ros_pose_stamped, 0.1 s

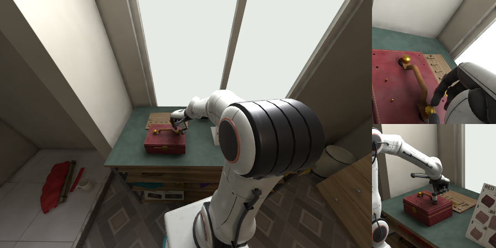R 584 7 123, 3 2 -100, 94 35 4, 5, tips 20 48 155, 28 84 158, 9 64 99, -14 59 88, -31 57 80. Base. Camera 21 131 709, 70 -22 -68, -30 -95 0
pose: {position: {x: 0.5844, y: 0.0074, z: 0.1232}, orientation: {x: 0.571, y: 0.821, z: 0.018, w: 0.006}}
gripper: {position: 0.0048}
thumb: {thumb_x: 0.0202, thumb_y: 0.0477, thumb_z: 0.1552}
index: {index_x: 0.0281, index_y: 0.0841, index_z: 0.1576}
middle: {middle_x: 0.0088, middle_y: 0.0635, middle_z: 0.0993}
ring: {ring_x: -0.0142, ring_y: 0.0588, ring_z: 0.0882}
little: {little_x: -0.0309, little_y: 0.0575, little_z: 0.0798}
base: {forward: 0.0000, left: 0.0000, turn_left: 0.000}

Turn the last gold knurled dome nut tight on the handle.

pose: {position: {x: 0.5830, y: 0.0089, z: 0.1218}, orientation: {x: 0.571, y: 0.821, z: 0.017, w: 0.004}}
gripper: {position: 0.0000}
thumb: {thumb_x: 0.0267, thumb_y: 0.0507, thumb_z: 0.1536}
index: {index_x: 0.0256, index_y: 0.0818, index_z: 0.1566}
middle: {middle_x: 0.0088, middle_y: 0.0635, middle_z: 0.0989}
ring: {ring_x: -0.0143, ring_y: 0.0586, ring_z: 0.0877}
little: {little_x: -0.0305, little_y: 0.0575, little_z: 0.0799}
base: {forward: 0.0000, left: 0.0001, turn_left: 0.000}
